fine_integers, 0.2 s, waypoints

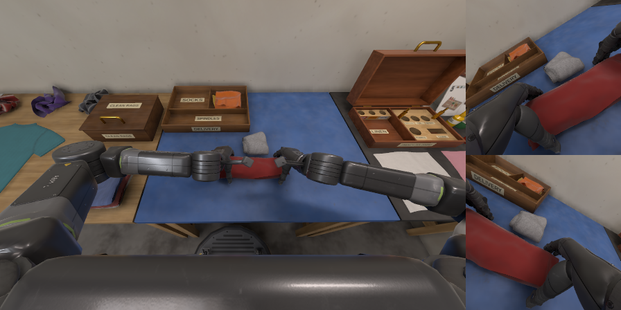R 370 -177 26, 0 19 -98, 100 -3 -1, 96, tips 15 -12 123, 21 106 124, 4 106 125, -13 107 122, -28 104 103. L 376 9 25, -1 -19 -98, -100 4 0, 96, tips 15 12 123, 21 -106 124, 4 -106 125, -13 -107 122, -28 -104 102. Base. Head 0 54. Camera 82 -1 553, 55 0 -84, 0 -100 0
37028,-17683,2602,-21536,-20815,-2044,9600,1490,-1243,12285,2090,10553,12424,355,10615,12536,-1282,10693,12186,-2764,10372,10257,37586,861,2536,20747,-21572,2015,9600,1503,1206,12305,2107,-10572,12421,382,-10597,12527,-1280,-10738,12200,-2821,-10427,10223,0,0,0,1,9506

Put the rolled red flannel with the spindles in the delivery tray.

37084,-17742,2171,-21544,-20813,-2046,9600,1514,-1184,12270,2082,10559,12455,361,10635,12533,-1275,10689,12190,-2784,10502,10217,37538,865,2121,20739,-21569,2014,9600,1510,1185,12351,2103,-10548,12413,388,-10616,12525,-1273,-10734,12203,-2817,-10455,10260,-1,4,1,3,9501
